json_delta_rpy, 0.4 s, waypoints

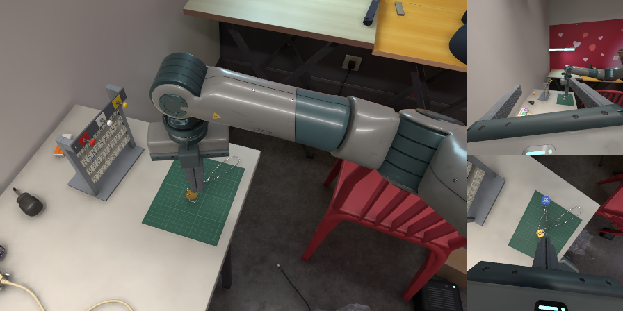R 585 -482 55, 0 0 -100, -85 -52 0, 1. L 593 47 392, 37 -93 -7, -92 -37 12, 128. Camera 357 -200 640, 27 -52 -81, -89 -46 0

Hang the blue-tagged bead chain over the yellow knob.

{"right": {"position": {"x": 6.0, "y": -5.9, "z": 8.2}, "rotation": {"roll": -0.1, "pitch": 0.0, "yaw": 0.0}, "grip": 0.00}, "left": {"position": {"x": 0.1, "y": 0.3, "z": 0.0}, "rotation": {"roll": -0.1, "pitch": -0.1, "yaw": 0.0}}}
